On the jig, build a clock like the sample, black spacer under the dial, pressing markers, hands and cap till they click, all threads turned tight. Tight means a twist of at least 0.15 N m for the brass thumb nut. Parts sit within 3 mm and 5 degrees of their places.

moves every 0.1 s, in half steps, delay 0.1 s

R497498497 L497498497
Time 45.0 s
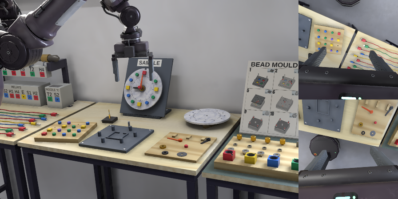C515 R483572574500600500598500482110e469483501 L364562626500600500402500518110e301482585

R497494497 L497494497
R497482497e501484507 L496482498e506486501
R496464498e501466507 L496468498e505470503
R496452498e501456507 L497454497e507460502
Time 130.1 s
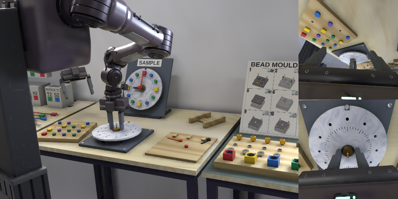C515 R459630615500600500598500479035e505537563 L414607669526584452588500548110e351506658

R499498498500394500500
R499500496500396500500e496464521
R499498496500396500500
R500498497500396500500
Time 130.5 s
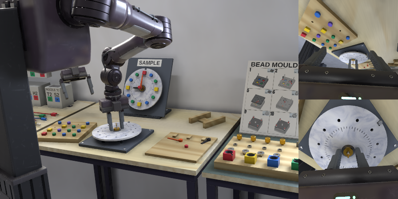C515 R458630615501600500588500547035e505531566 L414607669526584452588500548110e351506658

R500498497500396500500
R500498497500396503500
R500498497498394501500
R500498497500396500500e490478513
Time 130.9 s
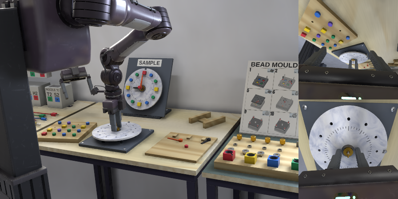C515 R459630615500600499517501599035e503522570 L414607669526584452588500548110e351506658

R499498496500396500500e495496504
R500498497501396502500e500506497
R500500497501396502500e497498503
R502500496502394499500e495498504
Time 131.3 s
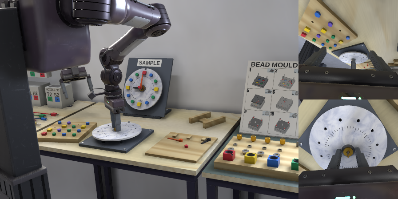C515 R458630615500600500441500581035e503521570 L414607669526584452588500548110e351506658

R500498497502394499500e497502503
R499498498500396500500e497498503
R500498497500396500500e495496504
R500498497500394500500e497502500
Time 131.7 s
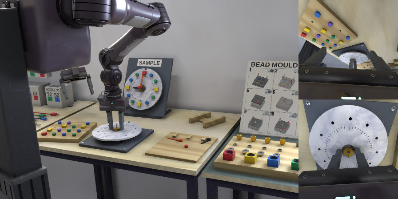C515 R458630615500600500401500513035e503520571 L414607669526584452588500548110e351506658

R499500496500396500500e500506497
R500500497500396500500e497500503
R500498497500394500500e498498501
R500498497498396501500e497498503
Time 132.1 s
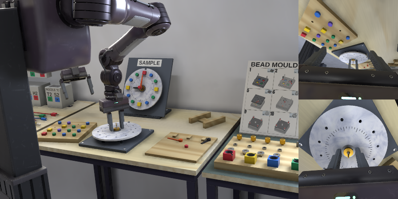C515 R459630615500600500416500446035e503521571 L414607669526584452588500548110e351506658

R500498497498404501500e497498503
R500498497500440500500
R499498496500478500500
hold
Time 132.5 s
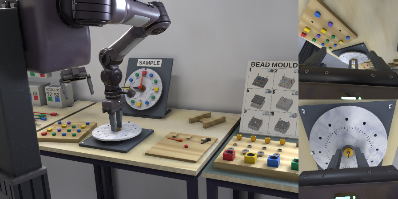C515 R458630615500600500459500409035e503520571 L414607669526584452588500548110e351506658

R500500497500500500465
hold
hold
hold
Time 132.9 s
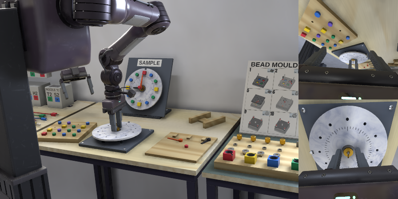C515 R459630615500600499459499409035e503520571 L414607669526584452588500548110e351506658

hold
hold
hold
hold
R500498497503546500500
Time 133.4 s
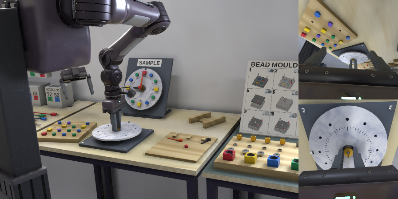C515 R459630615500600499459499409023e503520571 L414607669526584452588500548110e351506658

R500498497502590499500
R500498497500604500500
R500498497500604500500
R500498497502604499500
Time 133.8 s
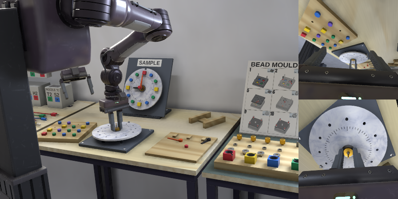C515 R458630615500600499408500460022e505528567 L414607669526584452588500548110e351506658

R499498498502606499500
R500498497500606500500
R500498497500604500500
R500498497502604499500
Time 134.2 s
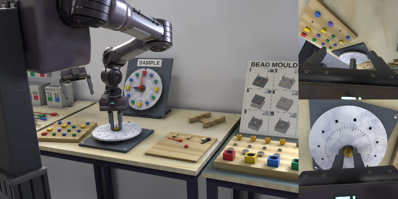C515 R458630615500600500408500539022e505535563 L414607669526584452588500548110e351506658

R500498497500604500500e493514495
R500498497500604500500e497494505
R500498497500606500500e495496507
R500498497499606498500e495500504
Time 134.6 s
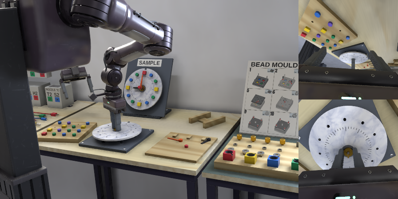C515 R458630615499600500464500593022e505537562 L414607669526584452588500548110e351506658

R500498497499604498500e494500505
R500498497500604500500e494504502
R500498497500606500500e495500504
R502498496499606498500e495500504
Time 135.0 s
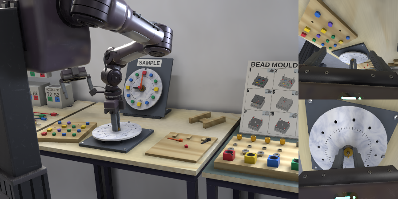C515 R458630615500600500533500595022e505537562 L414607669526584452588500548110e351506658

R502498496499598498500e495500504
R502498496500562500500
R502498496500524500500
R500498497500508500500
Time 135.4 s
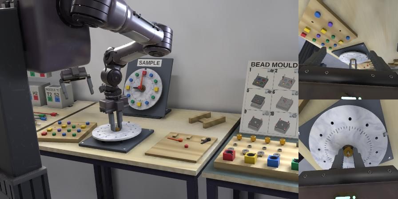C515 R458630615500600500578500563023e505537562 L414607669526584452588500548110e351506658

hold
R500498497500504500511 L498500494502500499460
L484508477506504501460
R500494497e498492507 L469516456513512500460
